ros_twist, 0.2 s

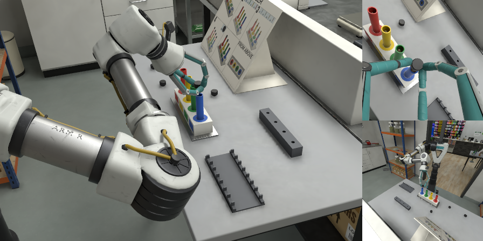R 618 -120 156, 65 7 -76, 12 -99 0, 11, tips 0 -28 199, 4 2 200, -3 2 200. Base. Camera 41 -855 679, 47 68 -56, 80 -60 -6

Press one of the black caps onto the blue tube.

twist: {linear: {x: -0.001, y: -0.012, z: -0.048}, angular: {x: -0.07, y: 0.14, z: 0.00}}
gripper: {position: 0.029}
thumb: {thumb_x: 0.000, thumb_y: 0.000, thumb_z: 0.000}
index: {index_x: 0.000, index_y: 0.000, index_z: 0.000}
middle: {middle_x: 0.000, middle_y: 0.000, middle_z: 0.000}
cmd_vel: {linear: {x: 0.000, y: 0.000}, angular: {z: 0.00}}
